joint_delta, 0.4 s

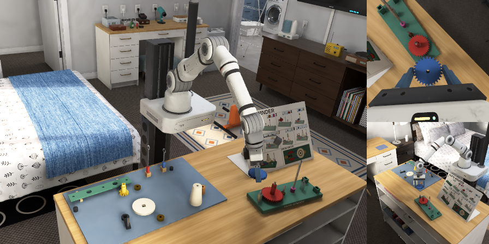R joints 8 45 82 17 47 -68, 720 -48 1018, 17 19 -97, 75 -66 0, 73. Torso joints 594. Base. Camera 1436 -959 1811, -71 52 -47, 56 83 8

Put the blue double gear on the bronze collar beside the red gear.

R417554407503558425490 B500500500
